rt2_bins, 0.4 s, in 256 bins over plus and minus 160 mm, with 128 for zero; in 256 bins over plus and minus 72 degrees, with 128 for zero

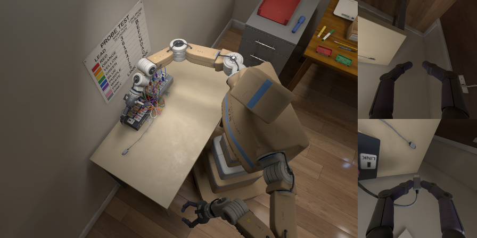R 628 -222 165, 60 51 -62, 17 67 72, 11, tips 0 -15 145, 0 13 146. L 427 319 165, 67 -12 -73, 17 98 -1, 20, tips 0 18 146, 0 -18 147. Base. Camera 454 423 1389, -9 -42 -90, -97 23 -2

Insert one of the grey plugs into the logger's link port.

0 116 108 126 85 118 178 255 128 128 128 128 128 128 128 128 128 128 128 128 216 128 128 128 128 128 128 128 128 128
